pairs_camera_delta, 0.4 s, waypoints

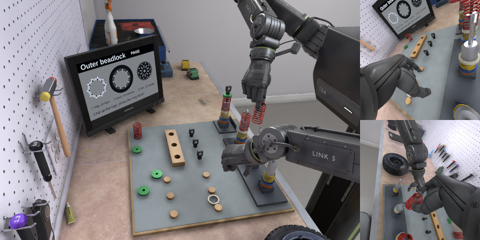R 218 -41 708, 12 86 50, -48 49 -73, 15, tips 13 19 105, 13 57 105, 6 37 55, -9 35 48, -18 34 44. L 152 135 722, 7 73 68, 84 32 -43, 32, tips 13 -8 104, 12 -70 106, 6 -37 61, -8 -33 53, -18 -33 48. Base. Camera 601, 3 -82 -57

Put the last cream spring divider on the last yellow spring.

R: position x=+13 y=+10 z=-6 rotation rx=-0.3 ry=+0.1 rz=-0.3 grip=-15 thumb thumb_x=+0 thumb_y=+8 thumb_z=-2 index index_x=+1 index_y=-8 index_z=-2 middle middle_x=+0 middle_y=+0 middle_z=+1 ring ring_x=+0 ring_y=+0 ring_z=+0 little little_x=+0 little_y=+0 little_z=+0 | L: position x=-57 y=+62 z=-22 rotation rx=-4.3 ry=-21.6 rz=-10.7 thumb thumb_x=+0 thumb_y=+1 thumb_z=+0 index index_x=+0 index_y=+0 index_z=+0 middle middle_x=-1 middle_y=+0 middle_z=+1 ring ring_x=+0 ring_y=+0 ring_z=+2 little little_x=+0 little_y=+0 little_z=+1 | base forward=+0 left=+0 turn_left=+0.0
